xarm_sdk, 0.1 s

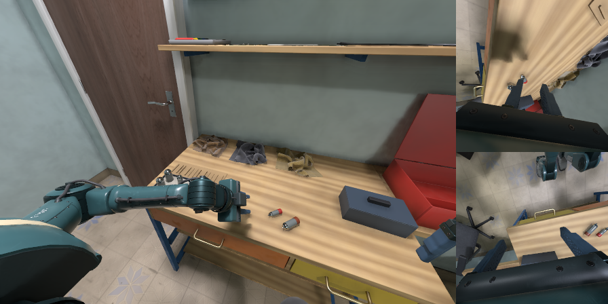R 362 -316 998, 0 0 -100, 0 100 0, 110. L 450 92 874, 59 -39 -71, 81 28 52, 35. Base. Head 20 34. Camera 112 30 1311, 77 28 -57, 34 -94 0
right.set_servo_cartesian([361.9, -316.1, 997.5, -180.0, 0.0, -180.0])
right.set_gripper_position(850)
left.set_servo_cartesian([450.0, 91.8, 874.0, 143.8, 28.8, 90.0])
left.set_gripper_position(272)
base.move(0.0, 0.0, 0.0)
head.move(20.1, 34.4)

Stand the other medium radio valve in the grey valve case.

right.set_servo_cartesian([361.9, -316.2, 997.7, -180.0, 0.0, -180.0])
left.set_servo_cartesian([452.9, 62.2, 868.1, 149.7, 34.9, 98.2])
base.move(-0.2, 0.1, 0.0)
